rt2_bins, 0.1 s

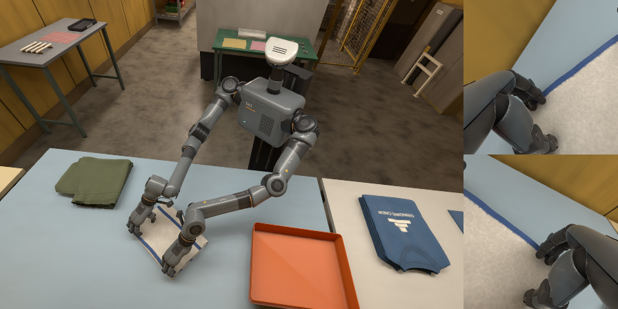R 772 -93 26, 1 -1 -100, 100 1 1, 52, tips 17 13 124, 27 81 125, 6 81 125, -16 81 121. L 772 111 26, 0 0 -100, -100 -1 0, 52, tips 17 -13 124, 27 -81 125, 6 -81 125, -16 -81 121. Base. Camera 865 398 959, -55 -40 -74, -65 75 8

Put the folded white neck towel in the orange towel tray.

0 128 128 127 128 128 128 115 128 128 128 128 128 128 128 128 128 128 128 128 128 128 127 128 128 128 116 128 128 128 128 128 128 128 128 128 128 128 128 128 128 128
